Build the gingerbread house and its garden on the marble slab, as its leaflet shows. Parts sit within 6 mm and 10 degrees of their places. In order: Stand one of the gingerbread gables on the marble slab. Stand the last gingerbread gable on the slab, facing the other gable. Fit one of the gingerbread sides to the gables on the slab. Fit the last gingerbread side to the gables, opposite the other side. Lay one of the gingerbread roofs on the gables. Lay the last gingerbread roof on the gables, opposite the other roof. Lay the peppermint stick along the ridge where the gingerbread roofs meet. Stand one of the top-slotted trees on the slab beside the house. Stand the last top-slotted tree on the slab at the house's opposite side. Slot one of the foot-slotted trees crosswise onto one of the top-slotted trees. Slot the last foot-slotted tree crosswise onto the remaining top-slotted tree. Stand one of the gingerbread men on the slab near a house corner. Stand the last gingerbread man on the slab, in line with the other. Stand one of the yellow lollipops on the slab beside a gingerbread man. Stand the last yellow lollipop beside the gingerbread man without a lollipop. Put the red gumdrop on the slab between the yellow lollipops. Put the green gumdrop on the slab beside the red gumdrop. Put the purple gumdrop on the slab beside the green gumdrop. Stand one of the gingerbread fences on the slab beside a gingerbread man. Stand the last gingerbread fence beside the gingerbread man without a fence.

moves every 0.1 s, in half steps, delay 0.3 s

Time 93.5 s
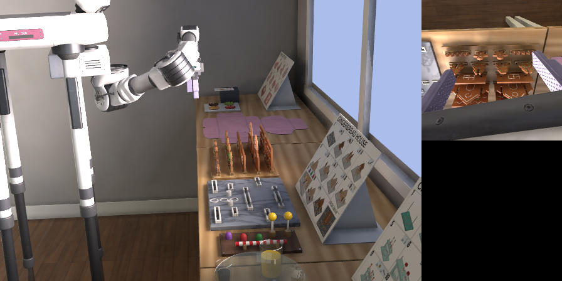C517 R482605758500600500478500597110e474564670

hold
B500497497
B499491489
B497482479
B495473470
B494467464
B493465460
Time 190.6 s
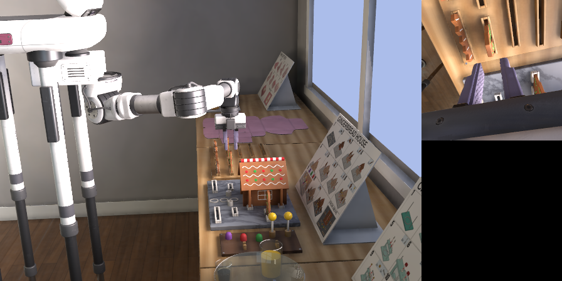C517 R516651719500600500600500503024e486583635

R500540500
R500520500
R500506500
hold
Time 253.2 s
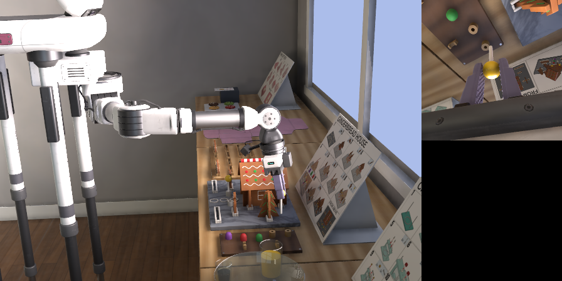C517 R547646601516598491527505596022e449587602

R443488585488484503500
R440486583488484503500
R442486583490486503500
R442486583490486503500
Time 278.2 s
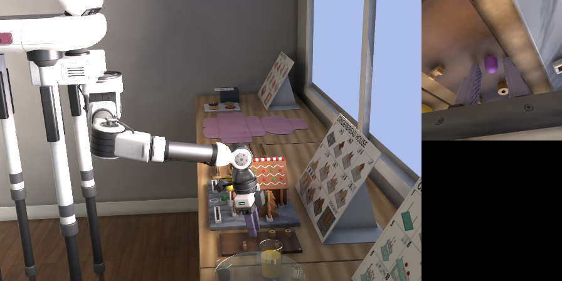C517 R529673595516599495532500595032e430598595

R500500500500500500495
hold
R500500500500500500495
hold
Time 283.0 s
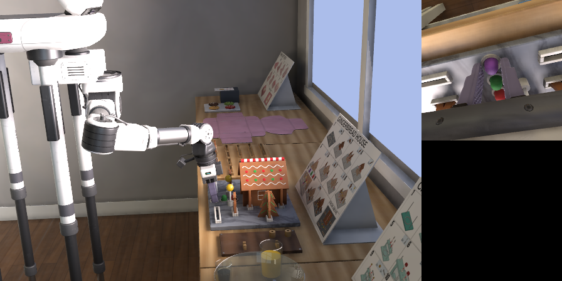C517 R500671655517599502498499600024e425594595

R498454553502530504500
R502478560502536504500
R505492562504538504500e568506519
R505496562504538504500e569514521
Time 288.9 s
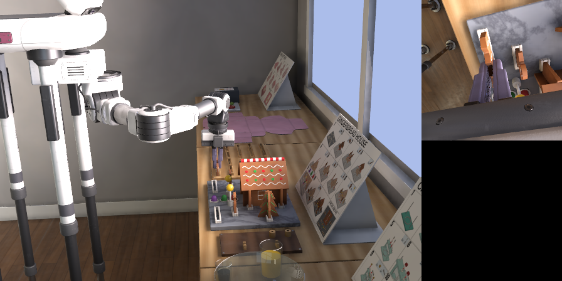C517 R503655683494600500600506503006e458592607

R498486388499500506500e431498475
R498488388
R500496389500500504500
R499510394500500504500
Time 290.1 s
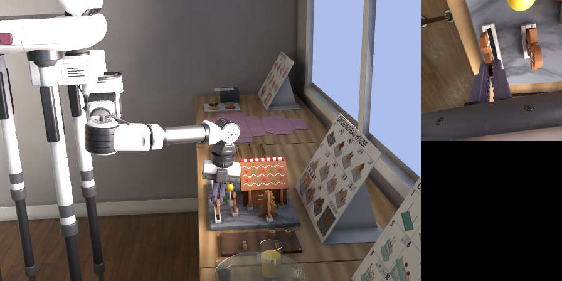C517 R502664626485599500599515503006e427596595

R500504500
R500508500
R500510500
R500508498
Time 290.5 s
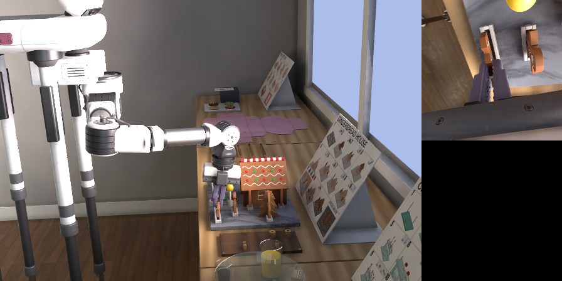C517 R502665627485599500599515503006e427596595

R502504500
R504502500
R504502500500500498500
R502504500499500494500
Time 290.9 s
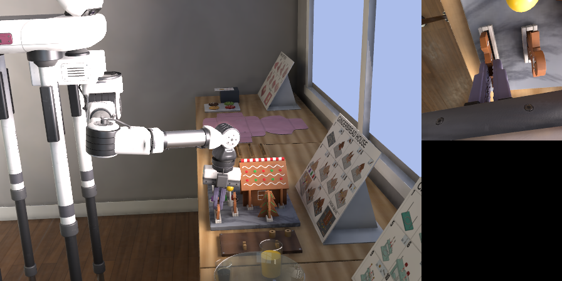C517 R502667626485599500599515503006e427597595

R498506500501500490500
R498508500500500486500
R496512500500500484500
R496510500500500484500
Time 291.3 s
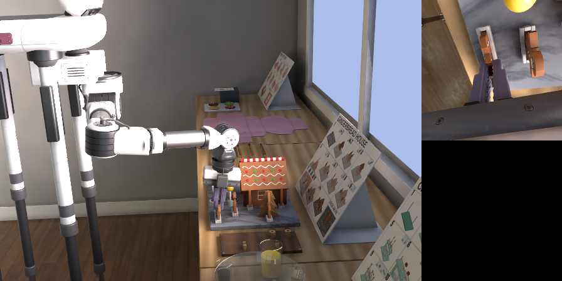C517 R503667626488599500599512503006e427597595

R498506500501500490500
hold
hold
R500500500500500500516
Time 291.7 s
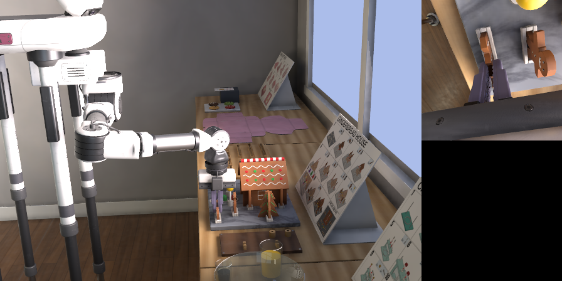C517 R502669627499600500600501503006e420600594

hold
hold
hold
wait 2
R500496500
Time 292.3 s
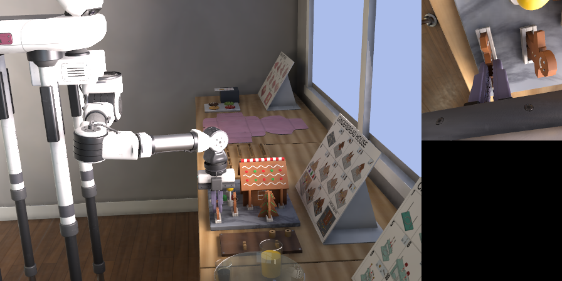C517 R502669627500600500600500503008e419600594

R500480500
R498458502
R500432516
R500422538500500500503e514468500
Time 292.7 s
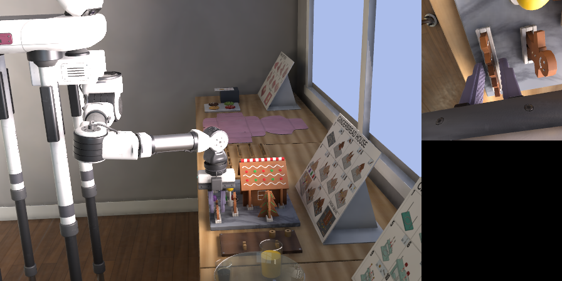C517 R502669627500600500600500503022e419600594

R499444570
R500478599
R500496613
R500500613
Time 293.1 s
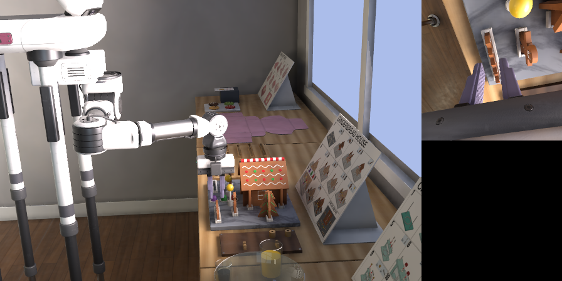C517 R502656630500600500600500503022e419594594

R500502613
R500502613
R502502612e590506535
R500502613e593506542
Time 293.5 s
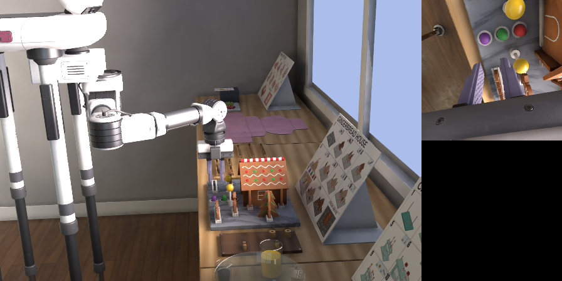C517 R502653653500600500600500503025e432592596

R500502615e593508546
R500500615
R500502613
R500504613
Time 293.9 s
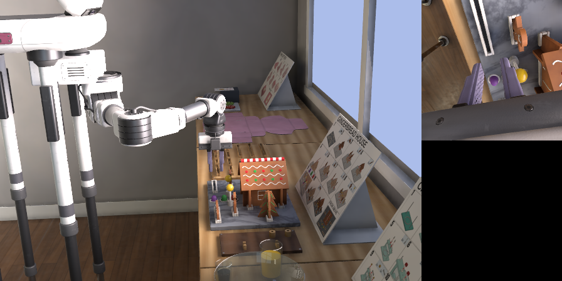C517 R502654677500600499600500503025e451592603

R500500613
R500500613
R500500613
R502500612e569510599
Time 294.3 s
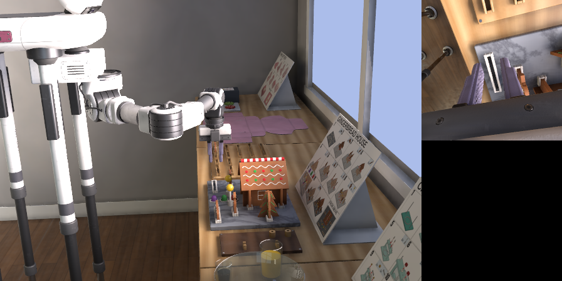C517 R502654701500600500600500503025e471592617

R500500613e561510600
R500502613
R500502613
R500500613
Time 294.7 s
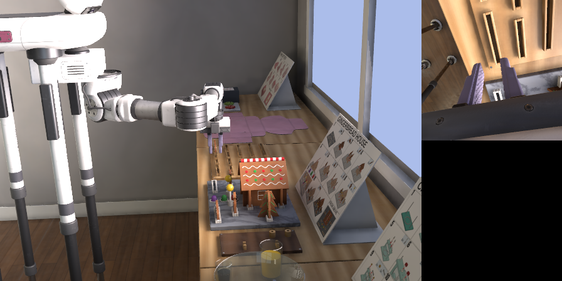C517 R502654726500600499600500503025e488593637

R500500613
R500500613
R500500613
R500502613502500502500
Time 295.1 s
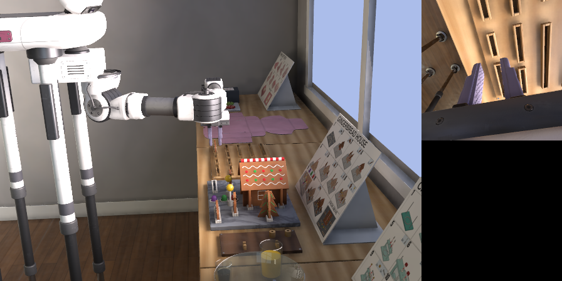C517 R502654750500600499600500503025e498593660

R501508606
R502516594
R501526562e494518561
R501532528e495522529
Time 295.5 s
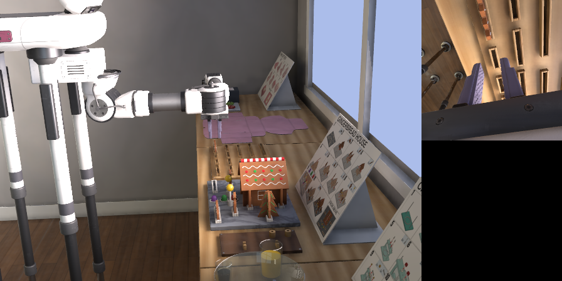C517 R502655774499600499600501503025e501593684

R503522506e499518508
R502508500
hold
hold
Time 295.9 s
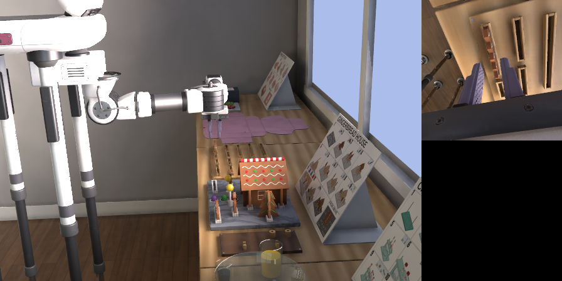C517 R502660789499600499600501503025e500597699

R500520498500500498500
R500540496
R498546498
R500540498
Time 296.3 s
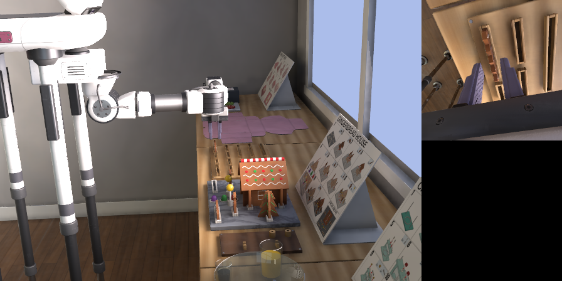C517 R502661789499600500600501503025e500597698

R500524500
R500508500
R500500500
R500500500500500500492
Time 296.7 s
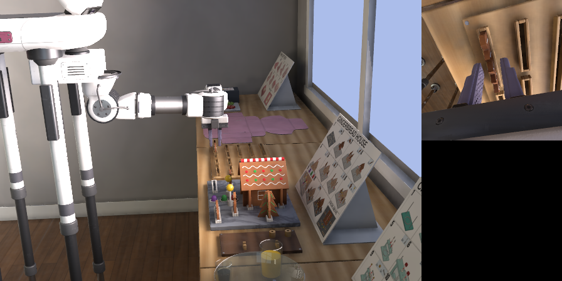C517 R502670788500600499600500503025e500601698

hold
R500502500
hold
R502500500500500500493
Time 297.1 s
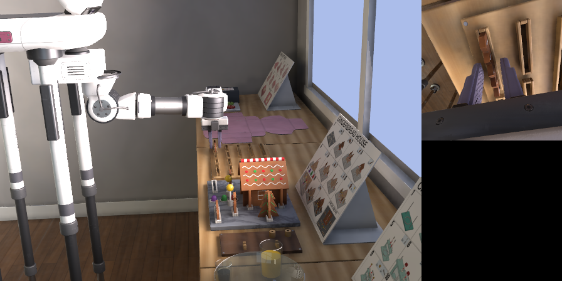C517 R502671788500600500600500503025e500602698

hold
R500500500500500500496
hold
R502500500500500498497
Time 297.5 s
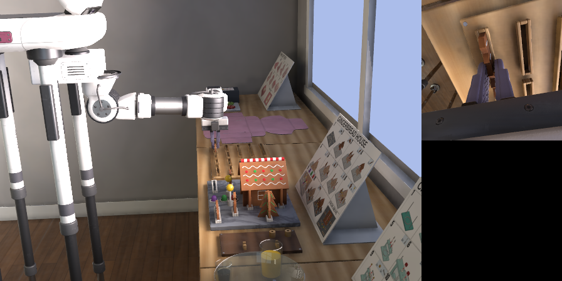C517 R502671788500600500600500503010e500602698

hold
R502500500500500500500
hold
hold
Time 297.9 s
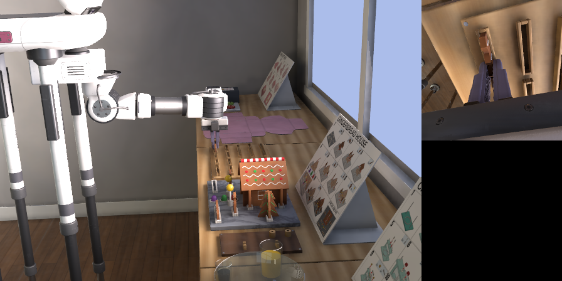C517 R502671788500600499600500503006e500602698

R500480500
R501458494
R500450466500500500500
R499458432500500502500
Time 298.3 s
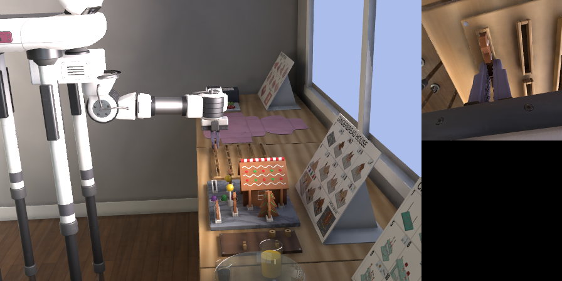C517 R502671788500600499600500503006e500602698

R498474408500500504500
R499488396
R498496390499500506500
R498498388499500506500
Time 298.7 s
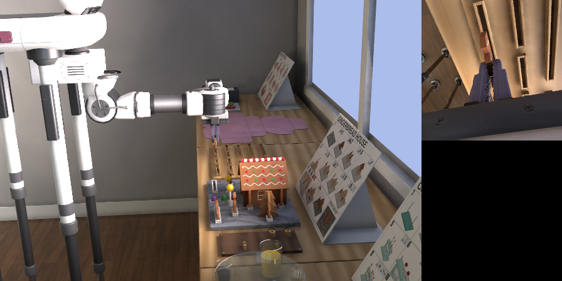C517 R502661778499600500600501503006e501597690

R498500388499500506500
R498500388e470508391
R498498388499500506500e464506393
R498498388e457502396
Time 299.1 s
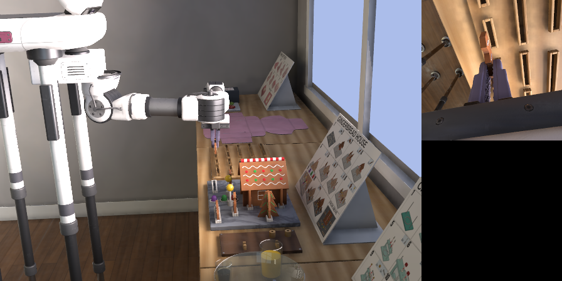C517 R501660755496600500600504503006e500596667

R498500388499500506500e451498403
R498496390e443492403
R498498388499500506500e438498410
R500496389499500506500
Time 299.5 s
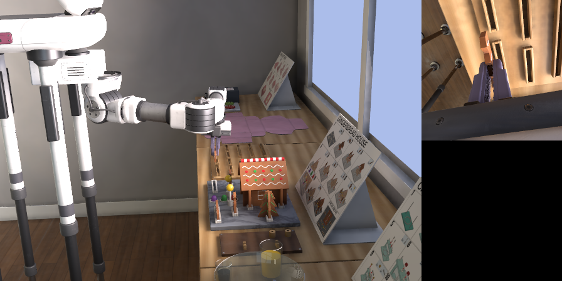C517 R501659731493600500600507503006e492597644

R498500390
R498500390498500504500
R499504396499500506500
R500512407
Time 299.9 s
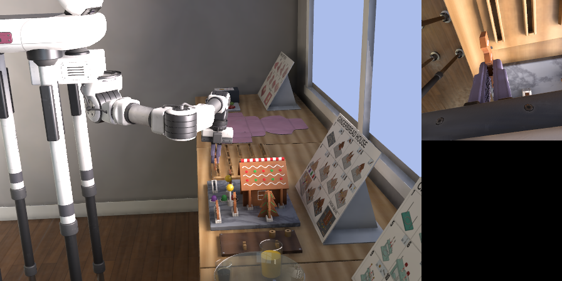C517 R501659707489599500599511503006e478596624

R500526440
R499532472500500502500
R499522492
hold
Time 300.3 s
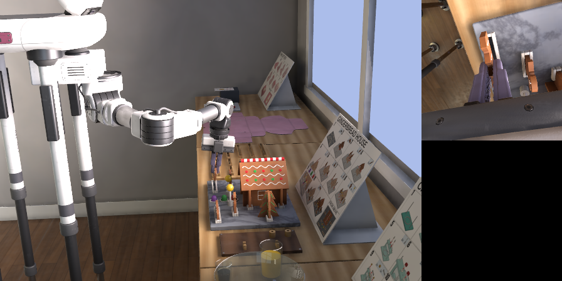C517 R501661686486599500599514503006e463595610

hold
hold
hold
R500508500
R500512498
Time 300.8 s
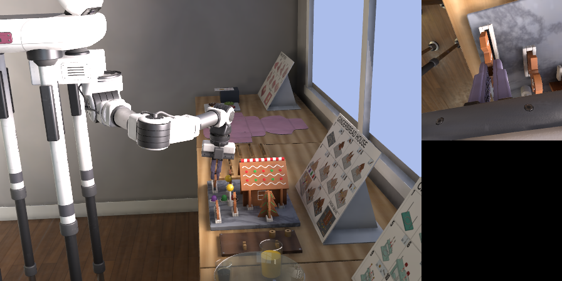C517 R500665684485599500599515503006e460597608

R500512498
R500508500
R500506500
R502502500
R504502500500500498500
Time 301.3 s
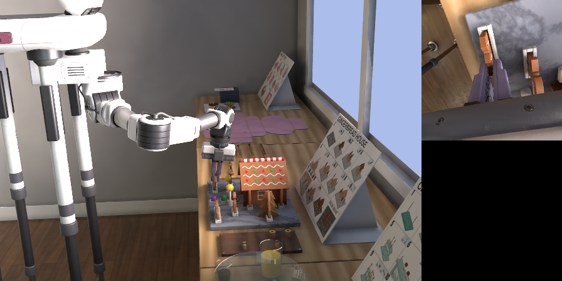C517 R500666684485599500599515503006e460598608

R504502500499500494500
R500506500499500488500
R498510500500500484500
R498514498500500484500
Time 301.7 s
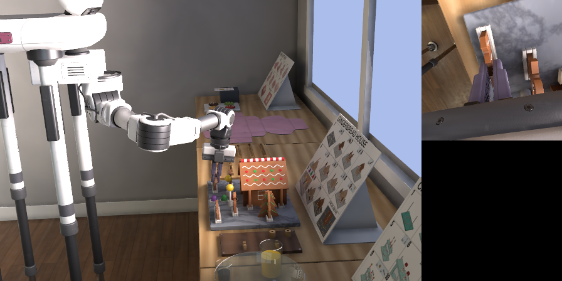C517 R501667684485599500599515503006e460599608

R498510498500500484500
hold
R500502500
hold
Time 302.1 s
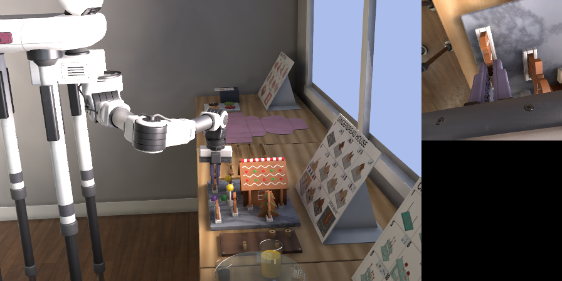C517 R500669684495600500600505503006e457599606

hold
R500502500500500500516
hold
hold
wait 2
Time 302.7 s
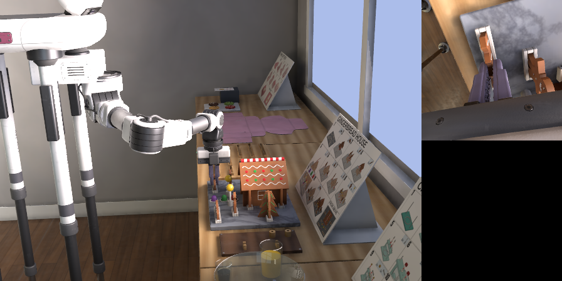C517 R500669684500600500600500503006e456599605

hold
R500490500e500504502
R500472500
R498448502
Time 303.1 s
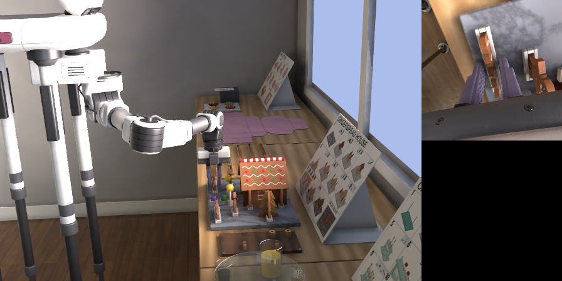C517 R500670684500600500600500503022e456599605

R497426506
R492414517500500500540
R485410532500500500540
R481416544500500500540
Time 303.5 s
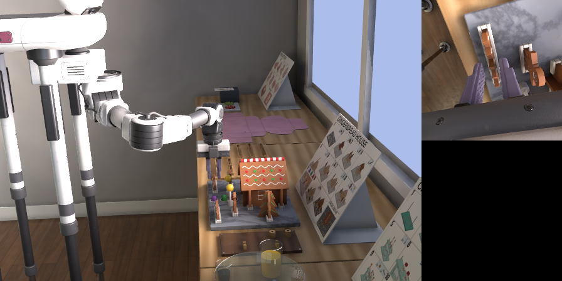C517 R500661684500600500600500503022e455597605

R478428555500500500540
R477446553500500502540
R482462538500500502540
R490478521500500500540
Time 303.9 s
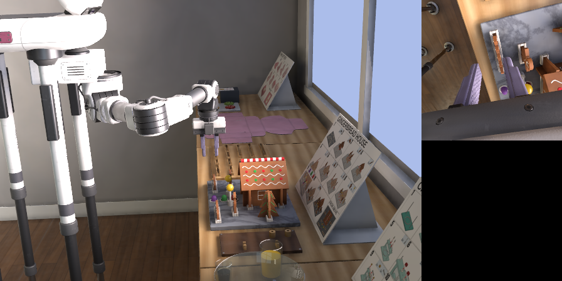C517 R497643691500600500600500503039e459587608

R495492509500500500540
R498498502500500500539
R500500500
hold
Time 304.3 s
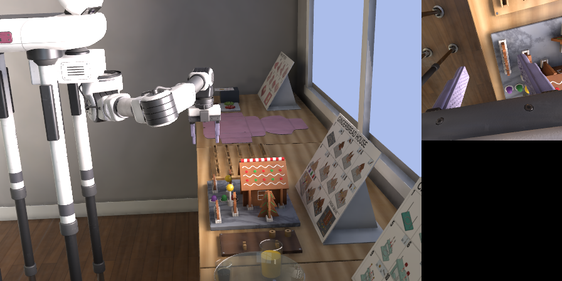C517 R494636698500600500600500503078e465581612

hold
hold
hold
hold
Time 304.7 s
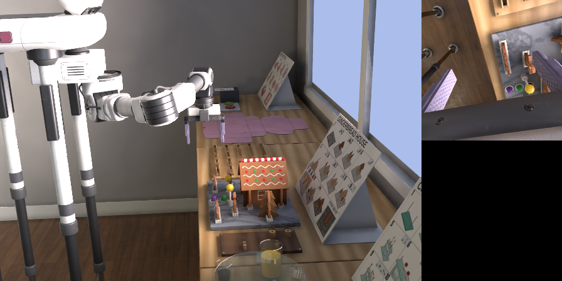C517 R494636698500600500600500503109e465581613

hold
hold
hold
hold
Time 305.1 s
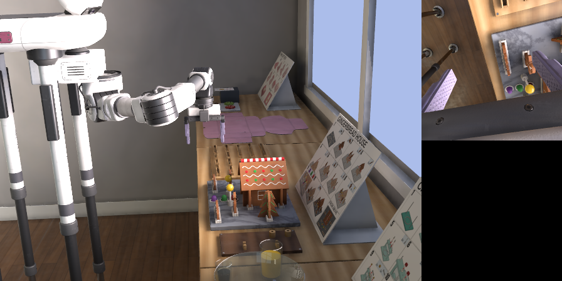C517 R494636698500600500600500503109e465581613

hold
hold
hold
hold
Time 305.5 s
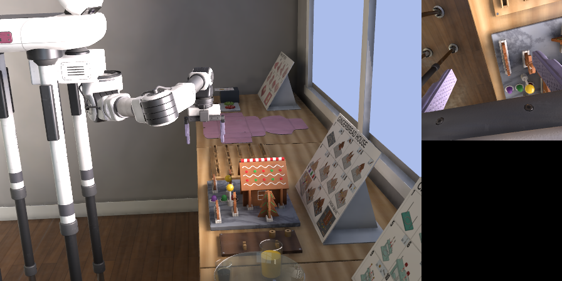C517 R494636698500600500600500503109e465581613

done
